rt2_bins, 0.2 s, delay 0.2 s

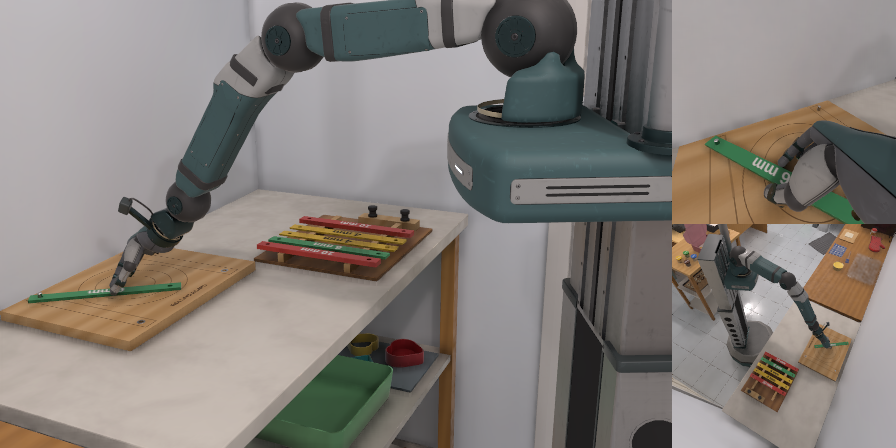R 717 -315 39, 54 30 -79, 30 -94 -15, 18, tips 15 24 124, 16 69 126, 7 45 64. Base. Camera 279 996 587, 2 -95 -32, -100 -2 -2

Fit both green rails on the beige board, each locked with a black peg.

0 121 146 128 129 128 133 209 128 128 128 128 128 128 128 128 129 128 128 128
